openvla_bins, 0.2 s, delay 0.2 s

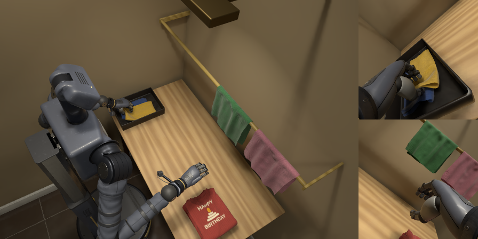R 95 262 1334, 45 12 88, 61 -77 -20, 45, tips 15 17 124, 21 77 125, 4 77 126, -13 77 122, -28 80 110. L -341 -48 1757, 12 51 85, -87 47 -16, 26, tips 15 -27 125, 21 -67 125, 4 -67 125, -13 -68 122, -28 -70 109. Base. Camera 2248, 4 -59 -81

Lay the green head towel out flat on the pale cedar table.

128 128 128 128 128 128 120 128 128 128 128 128 128 128 128 128 128 128 128 128 128 128 125 127 124 127 126 129 99 128 129 128 128 127 128 128 127 128 128 127 128 128 127 128 128 128 128
